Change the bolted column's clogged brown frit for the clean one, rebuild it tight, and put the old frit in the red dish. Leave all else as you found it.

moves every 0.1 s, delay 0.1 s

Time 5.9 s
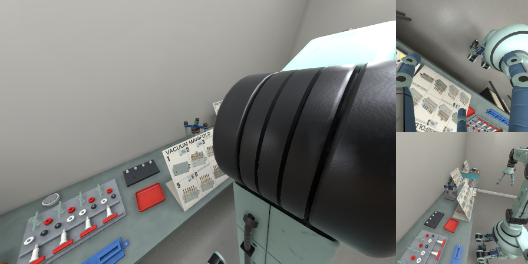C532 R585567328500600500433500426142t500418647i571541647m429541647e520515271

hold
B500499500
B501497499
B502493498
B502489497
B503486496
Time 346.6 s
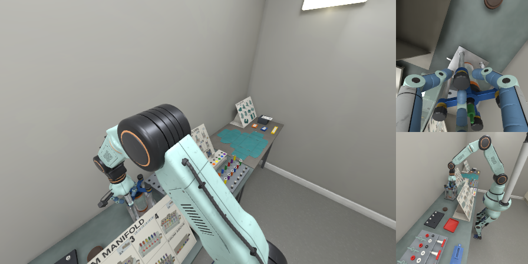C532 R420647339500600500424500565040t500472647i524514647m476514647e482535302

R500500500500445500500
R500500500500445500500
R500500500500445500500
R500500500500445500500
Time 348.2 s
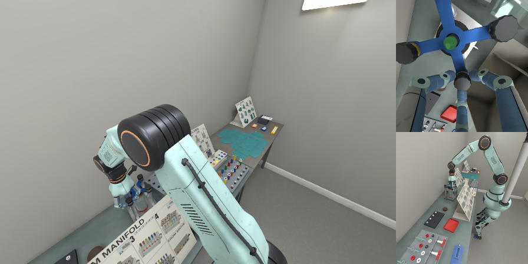C532 R420647339500600500573500432027t500480647i519511647m481511647e481535303

Rt500505498i494496497m506496497
R500500500500504500500t500509495i488493493m513493493
R500501500500523500500t500513493i483490490m518490490
R500500500500543500500t500513493
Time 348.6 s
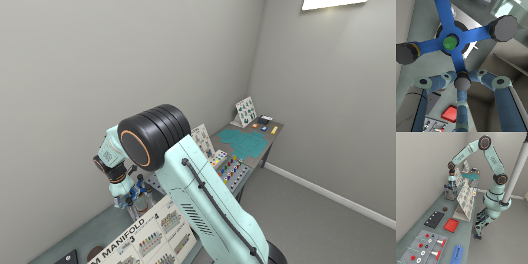C532 R420647339500600500569500427024t500481647i518510647m482511647e481535303

R500499500500553500500
R500500500500555500500
R500499500500554500500m515490492
R500499500500554500500
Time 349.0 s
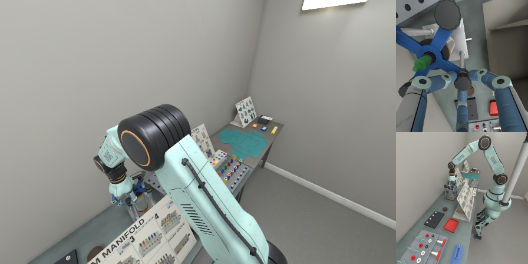C532 R420647339500600500497500400023t500482646i518510647m483511646e481535303

R500499500500555500500
R499499500500555500500
R499499500500555500500i482492491m515489492
R499499500500555500500
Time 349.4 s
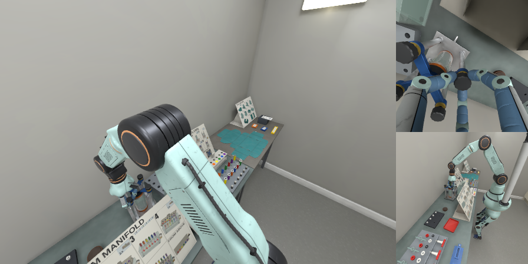C532 R420647339500600500424500435023t500481646i518509647m483511646e481535303

R499499500500555500500
R499500500500555500500
R499500500500555500500
R499499501500555500500
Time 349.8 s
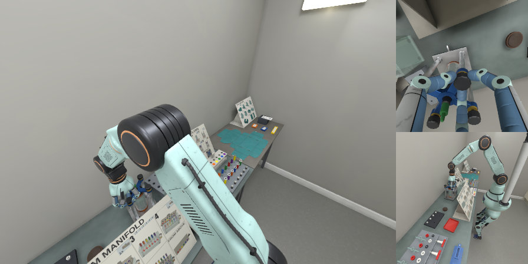C532 R420647339500600500402500522023t500481647i518509647m483510646e481535303

R499499501500556500500i482494491m514491492
R499500501500555500500
R499499501500555500500
R499499501500555500500
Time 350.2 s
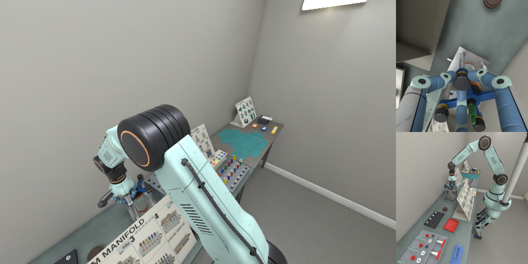C532 R420647339500600500442500581023t500481647i518509646m482509646e481535303

R499499501500555500500
R500499501501555500500
R500499501501555500500
R500499501500555500500
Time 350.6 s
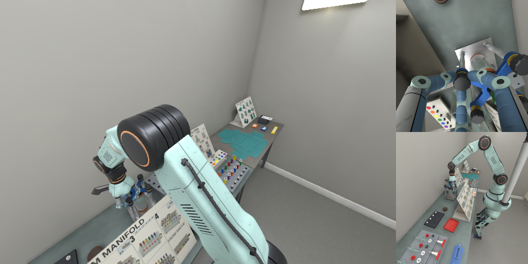C532 R420647338500600500521500598023t500481646i517510646m482509646e481535303

R500499501500555501500
R500499501500555500500
R500499501500555500500
R500499501500555500500
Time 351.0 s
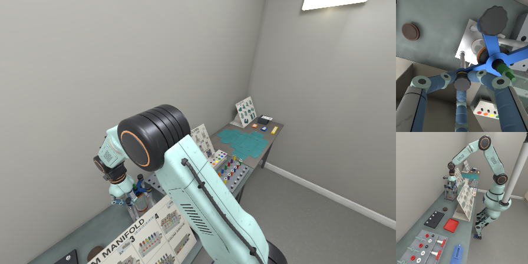C532 R420647339500600499586500551023t500481646i517510646m482509646e481535303

R501499500501555500500i484492492m516491492
R501499500500552500500t500510496i488494494m513493494
R500499500500534500500t500503498i496498498m504498498
Rt500499500i501501500m499500500
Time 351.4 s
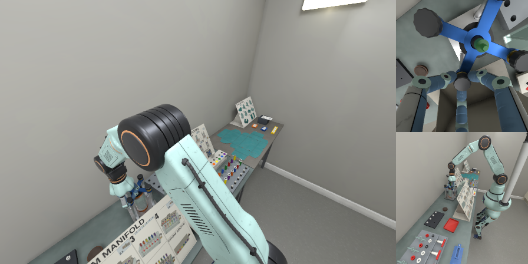C532 R420647339500600500597500476024t500481646i517510646m482510646e482535303

R500499500500482500500t500497500i502502500m497501500
R500500500500457500500t500495500i504503500m496502500
R500500500500447500500t500492500i506503500m495504500
R500500500500445500500t500494500i505502500m496504500
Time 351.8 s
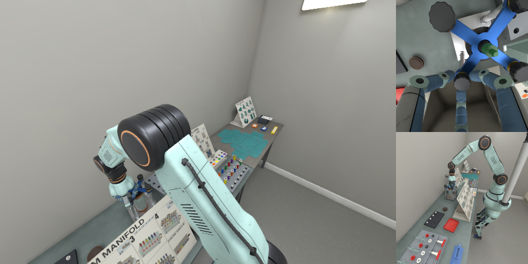C532 R420647339500600500599500512032t500477646i520513646m478511647e481535303

R500500500500445500500t500497500i503501500m498502500
R501500500500444500500
R500500500500445500500m501500500
R500500500500445500500
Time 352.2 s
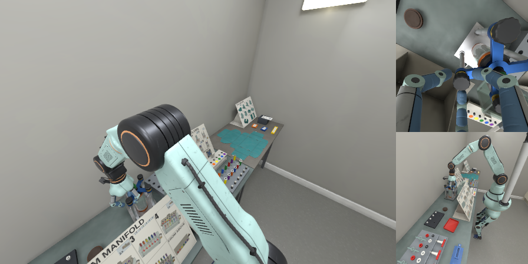C532 R420647339500600500557500582040t500472647i524514647m475514647e481535303

R500500500500445500500
R500500500500445500500
R500500500500445500500
R500500500500445500500
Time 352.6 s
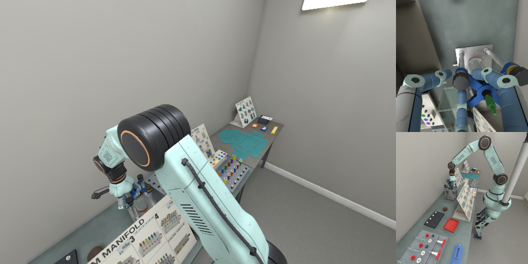C532 R420647339500600500478500598039t500472647i524514647m476514647e481535303

R500500500500444500500
R500500500500445500500
R500500500500445500500
R500500500500445500500
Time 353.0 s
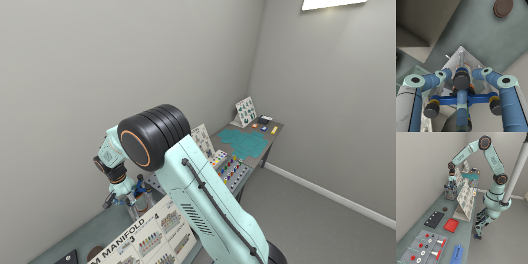C532 R420647339500600500413500549039t500472647i524514647m476514647e481535303

R500500500500445500500
R500500500500445500500
R500500500500444500500
R500500500500445500500
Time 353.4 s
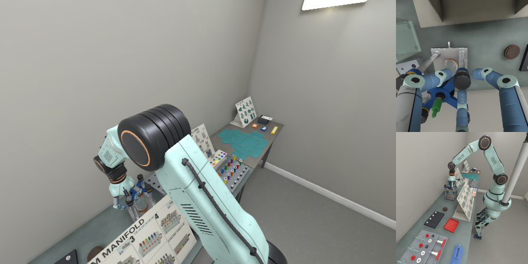C532 R420647339500600500405500467039t500472647i524514647m476514647e482535303

R500500500500445500500
R500500500500444500500
R500500500501444500500
R500500500501445500500
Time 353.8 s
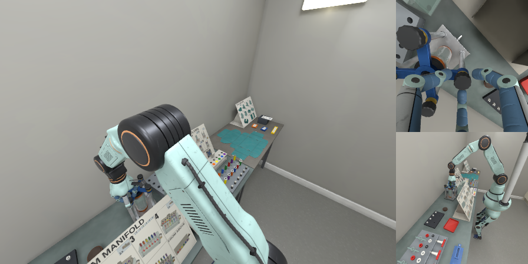C532 R420647339500600500461500408039t500472647i524514647m476514647e481535303

R500500500500445500500
R500500500500445500500t500505500i496497500m504497500
R500500500500445500500
R500500500500449500500t500505500i496497500m504497500
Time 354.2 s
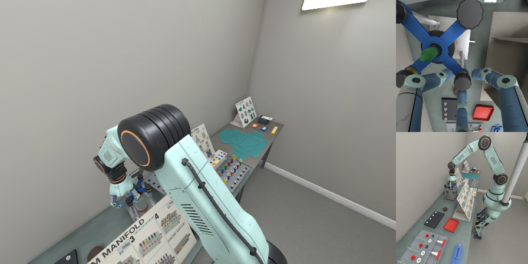C532 R420647339500600500551500414033t500476647i522512647m478512647e481535303

R500500500500468500500t500505500i496498500m505498500
R500500500500488500500t500505500i496498500m505498500
Rt500505500i496498500m502499500
Rt500502499i497498498m504498498
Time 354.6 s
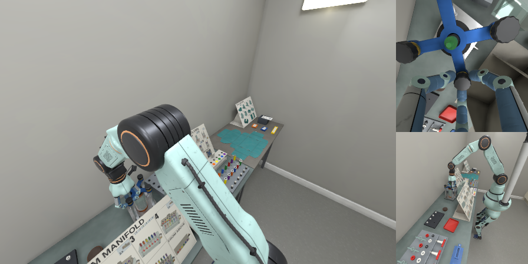C532 R420647339500600500574500433027t500480647i519511647m481511647e481535303

R500500500500504500500t500507497i490494495m510494495
R500500500500523500500t500511494i485491491m517491491
R500500500500543500500t500512494i485491492
R500500500500551500500i484492492
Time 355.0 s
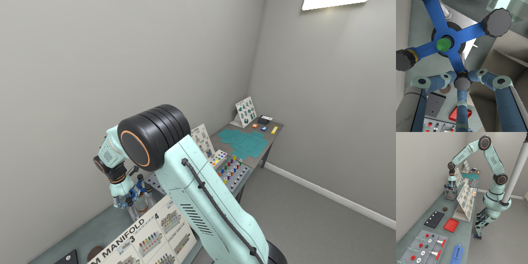C532 R420647339500600500556500417024t500481646i518509646m483511646e481535303

R500500500500553500500t500512494i482492491m516489491
R500499500500553500500t500514493i480491489m518488489
R500499500500553500500t500516493i478490488m520486488
R500499500500553500500
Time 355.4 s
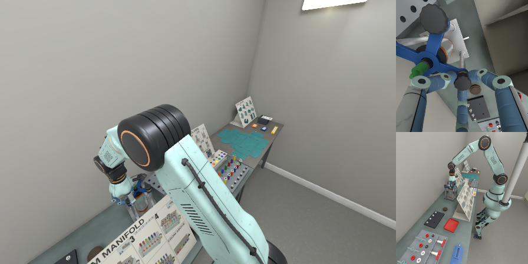C532 R420647339500600500480500402023t500481646i518509646m483511646e481535303

R500499500500553500500t500515492
R499500500500553500500
R499500500500553500500
R499499500500553500500
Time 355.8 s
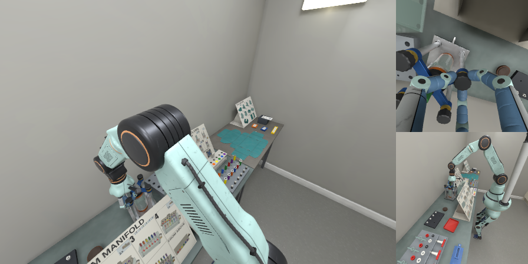C532 R420648339500600500416500446023t500481646i518509646m483510646e481535303

R499499500500553500500
R499499500500553500500
R499499500500553500500
R499499500500553500500t500517492i478492488m519487488
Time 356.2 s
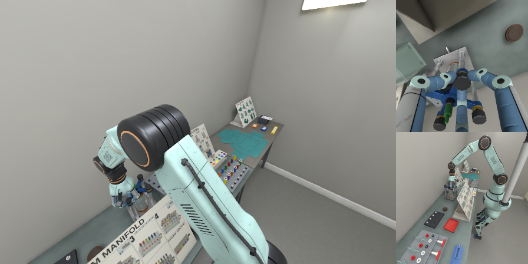C532 R420648339500600500403500523023t500481646i518509646m483510646e481535303

R499499500500553500500
R499499501500553501500
R499499501500552501500
R499499501500553500500
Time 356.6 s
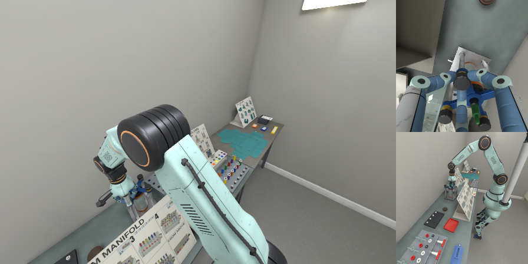C532 R420648339500600500449500586023t500481646i518508646m483510646e481535303

R499499501500553500500
R499499500500553500500
R499499501500550500500i477494488m518485488
R499499501500531500500
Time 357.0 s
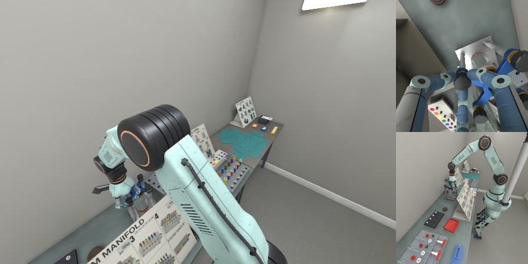C532 R420648338500600500525500597023t500481646i519507646m485512646e481535303

Ri475496488m516482488
R499499501501503500500
Ri474498488m515481488
hold
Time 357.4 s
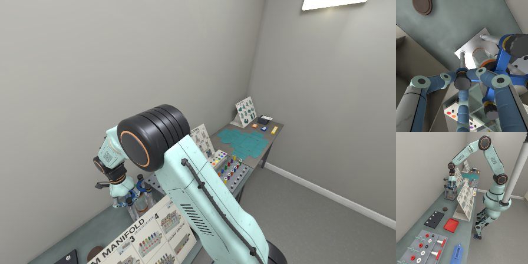C532 R420648338500600500543500590023t500481646i519506646m485512646e481535303

Rt500512494i481495491m513488492
Rt500504498i493499498m504495498
Rt500499500i501500500m499500500
Rt500497500i503502500m497501500
Rt500496500i504503500m496502500
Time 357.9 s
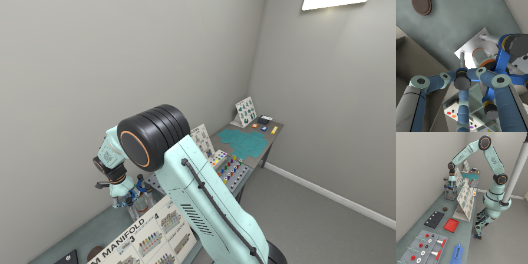C532 R420647338500600500543500590025t500479646i520506646m484513646e481535302

Rt500494500i504506500m494502500
Rm494501500
Ri501504500m496499500
hold
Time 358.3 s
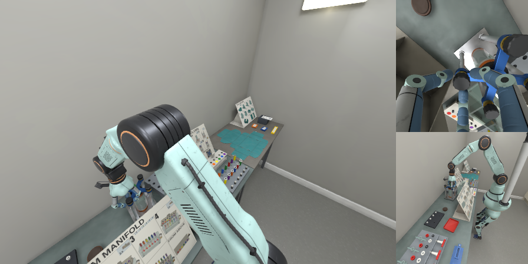C532 R420647339500600500543500590037t500473646i524511646m478515646e481535302

Ri500502500
hold
hold
R500493500
R500486500
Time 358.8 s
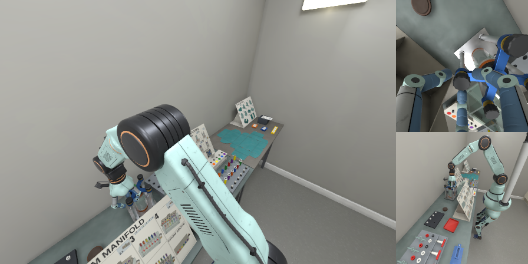C532 R420647339500600500543500590039t500472646i524514646m477514646e481535302

R500478501
R499474501500498500500
R496477503500493500500
R494483506500484500500
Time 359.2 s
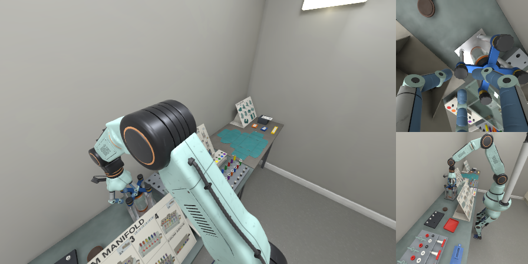C532 R420637339500600500541500591039t500472646i524514646m477514646e484532301

R492490508499469500500
R491495509499456500500
R491498509500450500500
R492499509500447500500
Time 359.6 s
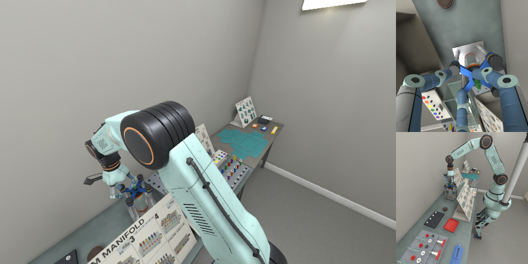C532 R416633343500600500480500598039t500472646i524514646m476514646e483533302

R491500509500448500500
R491500509500448500500
R491501509500448500500
R491500509500448501500
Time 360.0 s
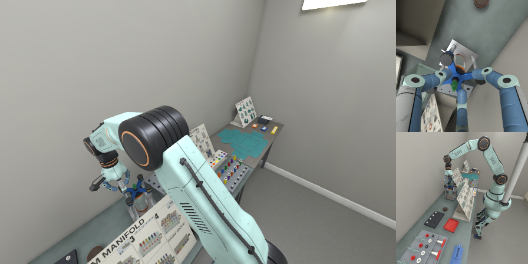C532 R413633346501600500422501563039t500472646i524514646m476514646e481536304

R491500509500448501500
R491500510500448500500
R491500509501448500500
R491500509500448500500
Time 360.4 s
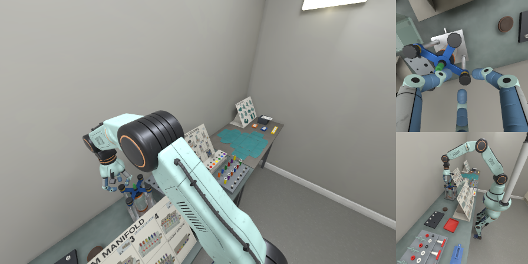C532 R409633350500600500401500489039t500472646i524514646m476514646e477540307

R491500509500448500500
R491501509500448500500
R492502508500448501500
R493504507500451501500
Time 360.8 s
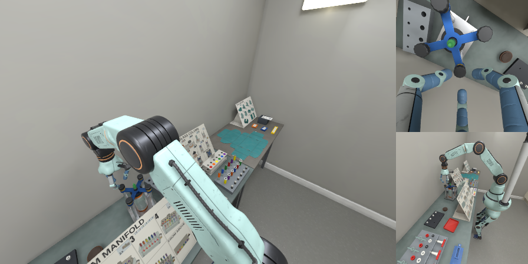C532 R405633354500600500437500422039t500472646i524514646m476514646e474544309

R496502504501469500500
hold
R500500500500499500500
R500500500
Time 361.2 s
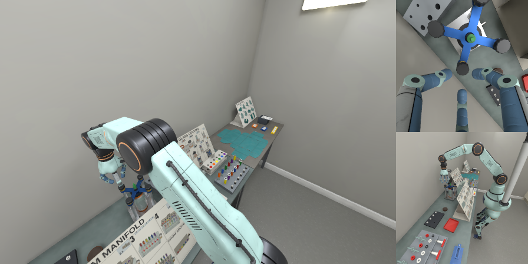C532 R403634356500600500470500405039t500472646i524514646m476514646e473546310

hold
R500501500500499500500
R500505500500494500500
R500509500500489500500
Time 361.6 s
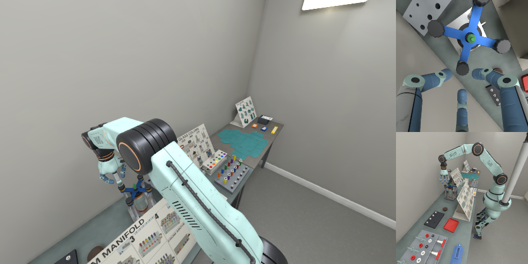C532 R403635356500600500472500404039t500472646i524514646m476514646e473546310

R500511500500486500500
R500511500500485500500
R500511499500486500500
R501511499500486500500
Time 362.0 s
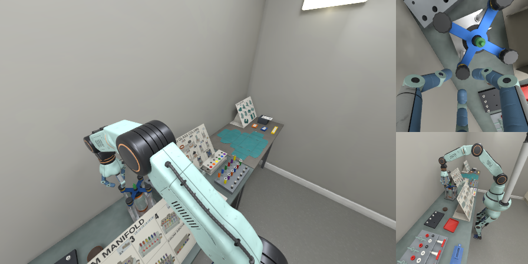C532 R403639356500600500492500400039t500472646i524514646m476514646e472548311

R501511500500486500500
R500511500500486501500
R500511500500486501500
R500510500500487500500
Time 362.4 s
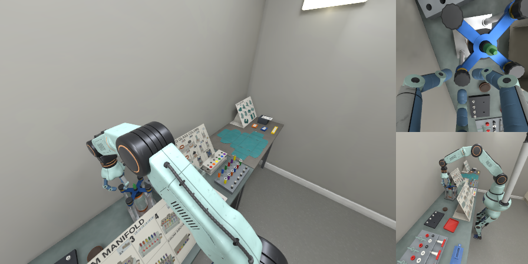C532 R403644355500600500514500401039t500472646i524514646m476514646e471549312

R500506500500492500500
R500502500500497500500
hold
Rt500504500i497498500m504497500
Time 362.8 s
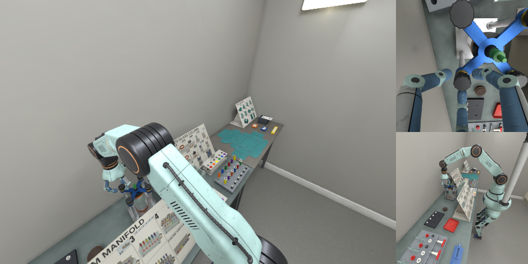C532 R403646356500600500524500403039t500472646i524514646m476514646e471550312

hold
Rt500504500i497498500
Rt500504500i496498500m504498500
Rt500504500m504498500
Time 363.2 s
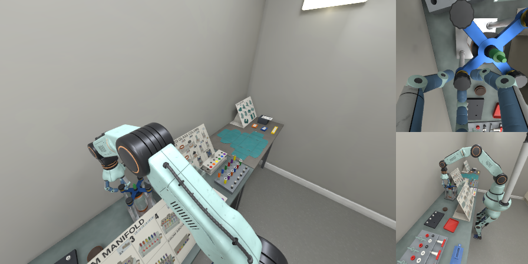C532 R403646356500600500524500403031t500477646i521512646m480511646e471550312

Rt500504500i496498500m504498500
Rt500502500i496498500m500500499
Rt500501500i499500500m502499499
Rt500505497i494497497m508495496
Rt500509496i489494494m513492494
Rt500509496
R500500500
hold
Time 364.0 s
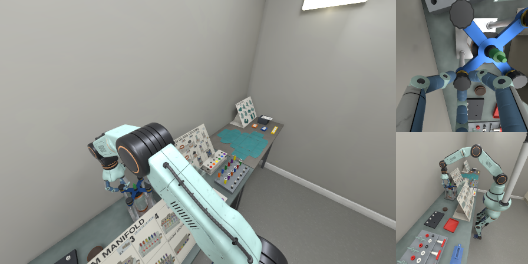C532 R403646356500600500524500403024t500480646i518510646m483510646e470550312

hold
R500500500500522500500
R500500500500545500500
R500500500500553500500t500509496i489494495m512493494
R500500500500553500500t500510496i487493494m514492493
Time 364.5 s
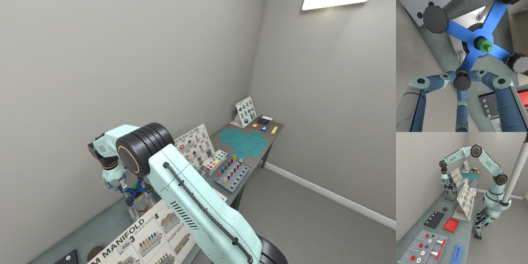C532 R403647355500600500481500402024t500480646i518510646m483510646e471550312

R500500500500554500500t500512495i486492493m515491492
R500500500500553500500i485492493m516490492
R500500500500553500500
R500500500500554500500m515490492
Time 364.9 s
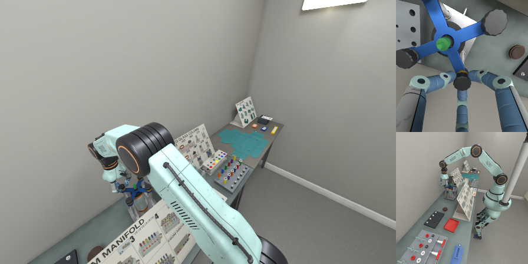C532 R403647356500600500416500445024t500480646i518510646m483510646e471550312

R500500500500554500500
R500500500499553500500
R500500500499553500500
R500500500500554500500
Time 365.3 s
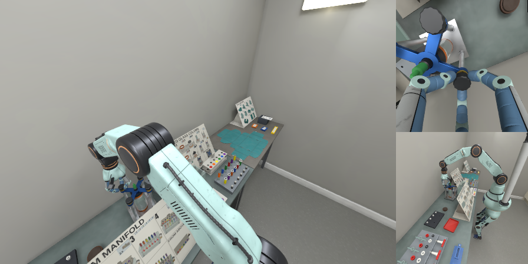C532 R403647356500600500403500524024t500480646i518509646m483510646e471550312

R500500500500554500500
R500500500500553500500
R499500500500554500500
R499500500500553500500
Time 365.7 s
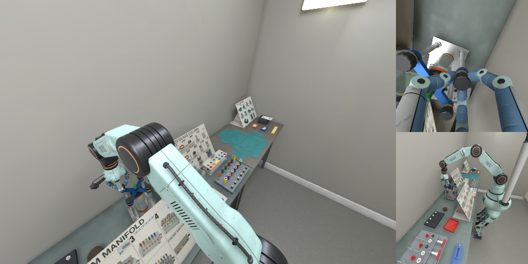C532 R404647356500600500450500587024t500480646i518509646m483510646e471550312

R500500500500554500500
R500500500500553500500
R499500500500554500500
R499500500500553500500t500513494i485493492m515490492
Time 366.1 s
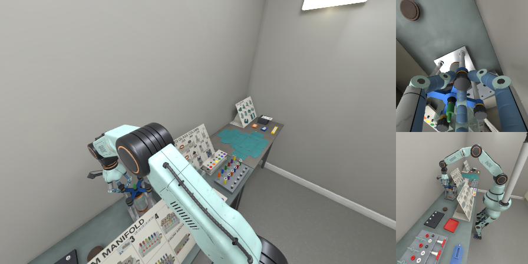C532 R404647356500600500529500596023t500480646i518509646m483510646e470550312

R500500500500553500500
R500500500500554500500
R500500500500554500500
R500500500500554500500
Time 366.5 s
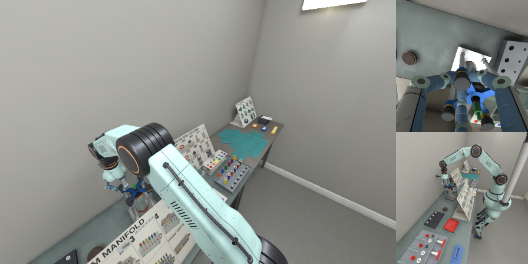C532 R404647355500600500589500545023t500480646i517510646m483509646e470550312

R500500500500553500500
R500500500500550500500t500509496i489494494m512492494
R500500500500534500500t500503499i496498499m504497499
R500500500501512500500t500499500i501501500m499501500
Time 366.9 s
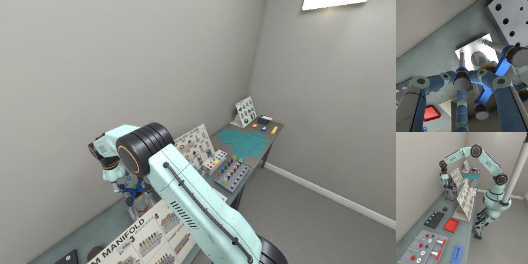C532 R404647355500600500596500472024t500480646i518510646m483510646e471550312

R500500501501482500500t500497500i502502500m497502500
R500500501500457500500t500495500i504503500m496502500
R500500500500447500500t500494500i506503500m494504500
R500500500500445500500i504502500
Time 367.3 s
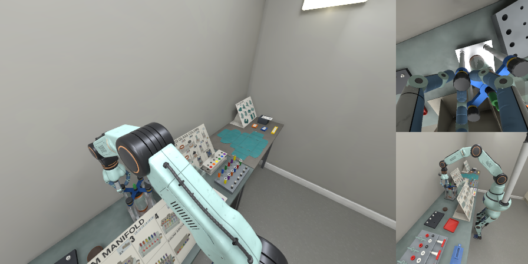C532 R404647356500600500600500508032t500476646i520512646m479511647e471550312

R500500500500444500500t500498500m497502500
R500500500500445500500
R500500500500445500500
R500500500500444500500
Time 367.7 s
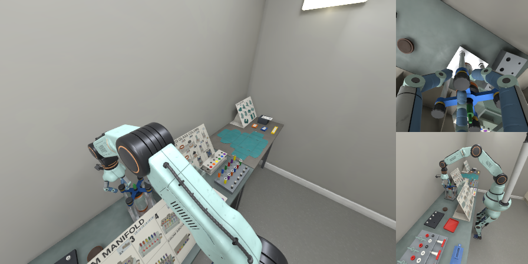C532 R403647356500600500552500585039t500473646i523514646m476514647e471550312

R500500500500445500500
R500500500500446500500
R500500500500445500500
R500500500500445500500
